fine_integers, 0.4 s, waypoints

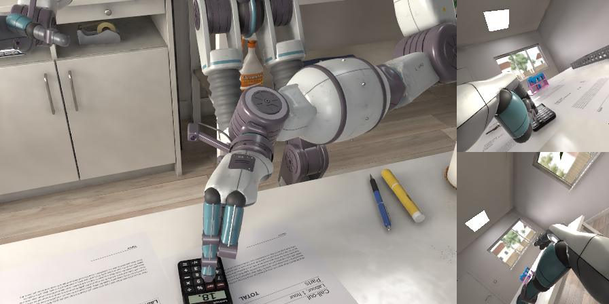R 235 -543 206, 90 42 7, 41 -90 17, 119, tips 21 -14 152, 30 130 154, 6 130 155. L 655 -336 28, 52 -37 -77, -72 29 -63, 0, tips 30 -54 100, 26 -60 154, 8 -55 93. Camera 1090 -459 520, -79 26 -56, 31 95 0
23514,-54306,20635,-19307,-6025,-21449,11900,2125,-1353,15192,2996,12955,15362,572,13023,15453,65527,-33597,2781,-14759,23053,-9094,0,3007,-5443,9979,2579,-5973,15365,821,-5451,9317

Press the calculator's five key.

23536,-54298,20645,-19305,-6026,-21451,11900,2124,-1353,15192,2996,12954,15362,572,13023,15453,64608,-33454,3473,-14768,23056,-9085,0,3011,-5498,9942,2581,-5867,15360,803,-5445,9387
